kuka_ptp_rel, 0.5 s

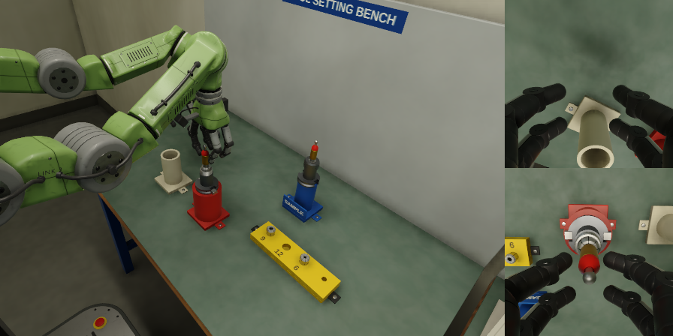R joints -10 -9 69 55 116 152 36, 509 -124 222, 1 1 -100, 0 100 1, 28, tips 19 -22 147, 18 21 147, -18 22 146, -18 -21 147. L joints -8 18 45 39 135 127 -103, 600 124 160, -1 0 -100, 40 -91 0, 43, tips 18 29 147, 18 -29 146, -18 -29 147, -18 29 146. Torso joints 810. Base. Camera 89 -655 712, 58 53 -62, 70 -71 5

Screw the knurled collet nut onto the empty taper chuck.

R: PTP_REL {A1 -0.01, A2 -0.66, A3 8.71, A4 -6.04, A5 -5.02, A6 5.72, A7 -5.01}
R: GRIP(28.4)
L: PTP_REL {A1 0.83, A2 0.73, A3 -3.43, A4 1.84, A5 1.31, A6 -2.02, A7 10.88}
L: GRIP(42.4)
